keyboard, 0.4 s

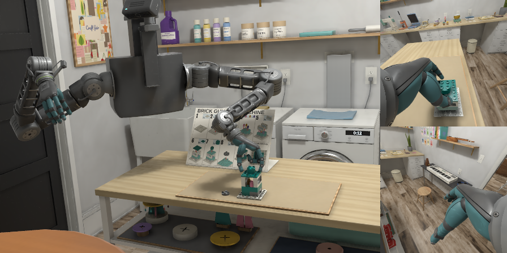R -457 252 1486, 42 91 3, 6 0 -100, 96, tips 15 -12 123, 21 106 124, 4 106 125, -13 107 122. L 200 527 1587, -5 90 -42, -99 0 11, 37, tips 15 -11 124, 15 -83 125, 6 -44 74, -10 -40 65. Base. Camera 645, -1 21 98, 100 7 0

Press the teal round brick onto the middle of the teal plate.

L> a25 r19 w2 i7 l2 x1
